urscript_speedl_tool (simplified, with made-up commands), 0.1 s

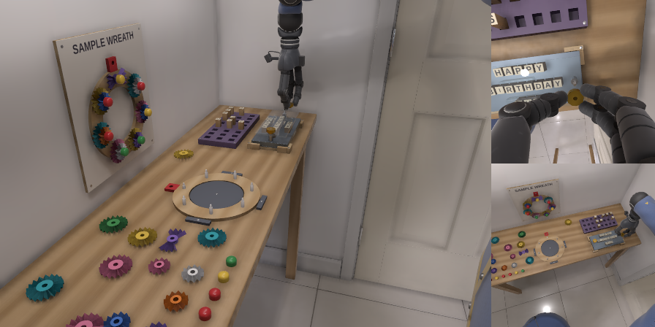R 147 388 1251, 4 100 0, 46 -1 89, 18, tips 0 -20 176, 15 20 178, -15 20 178. Base. Camera 478, 0 45 89, 100 0 0

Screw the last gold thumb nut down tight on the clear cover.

speedl(in_tool([0.013, 0.000, -0.005, 0.00, 0.00, -0.13]), a=5)
rq_move(250)
set_thumb([0.000, 0.000, 0.000])
set_index([0.000, 0.000, 0.000])
set_middle([0.000, 0.000, 0.000])
set_base([0.000, 0.000, 0.00])
